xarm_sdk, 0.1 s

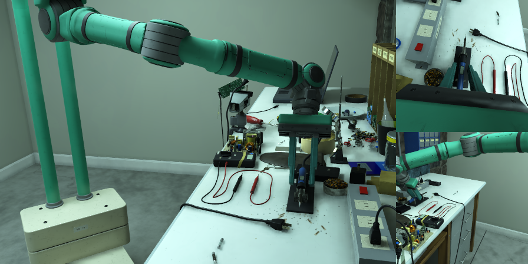R 686 396 39, 42 -42 -81, -71 -71 0, 36. Camera 1354 -232 446, -85 44 -29, 47 88 -5
arm.set_servo_cartesian([685.6, 395.6, 39.3, 179.9, -36.2, -45.1])
arm.set_gripper_position(238)

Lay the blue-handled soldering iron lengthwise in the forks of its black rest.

arm.set_servo_cartesian([685.7, 396.1, 41.0, 179.9, -36.2, -45.0])
